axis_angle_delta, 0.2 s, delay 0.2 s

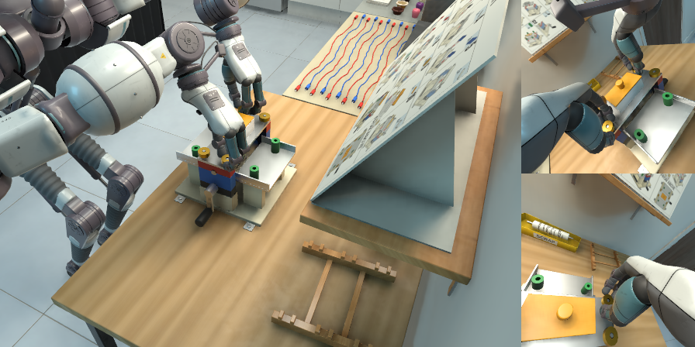R 727 -95 977, 0 0 -100, 91 -42 0, 20, tips 22 40 152, 34 81 154, 8 80 153. L 664 93 976, -1 0 -100, -93 37 1, 19, tips 20 -40 152, 36 -79 154, 9 -81 153. Base. Camera 1121 -715 1607, -32 65 -68, 89 45 1

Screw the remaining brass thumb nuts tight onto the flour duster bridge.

right position: 0.0 -0.3 0.0; rotation: 0.00 0.00 1.00 46.0; gripper: 2.1; thumb: 0.1 0.0 -0.2; index: 0.0 0.0 0.0; middle: 0.0 0.2 0.0
left position: 0.0 -0.2 0.1; rotation: 0.01 -0.01 1.00 38.6; gripper: 2.3; thumb: 0.0 0.1 -0.1; index: 0.0 -0.2 0.0; middle: 0.0 -0.3 -0.1
base: 0.0 0.0 0.0
